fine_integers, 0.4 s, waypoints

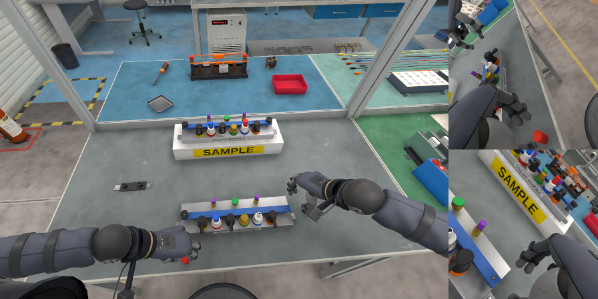R 435 -177 107, 0 0 -100, 84 54 0, 36, tips 15 21 124, 24 73 126, 6 72 125, -10 40 66, -21 40 59. L 237 141 59, 1 -3 -100, -38 93 -4, 29, tips 15 -25 125, 23 -69 125, 7 -69 125, -10 -40 66, -21 -39 59. Base. Camera 125 10 694, 62 8 -78, 14 -99 0
43501,-17736,10737,15080,27554,59,3621,1465,2111,12405,2364,7259,12572,607,7206,12492,-972,4043,6626,-2110,3958,5945,23732,14133,5928,-6015,30750,-543,2873,1455,-2504,12470,2340,-6868,12544,652,-6884,12531,-964,-4003,6603,-2097,-3922,5936,0,0,0

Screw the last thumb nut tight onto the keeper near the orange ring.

44606,-22709,6859,14905,27659,19,3601,1430,2131,12403,2360,7254,12574,609,7200,12496,-974,4046,6568,-2180,3966,5899,23833,14211,5974,-6094,30744,-578,2831,1470,-2496,12469,2338,-6874,12542,649,-6859,12529,-972,-4101,6543,-2154,-3928,5875,14,0,-7
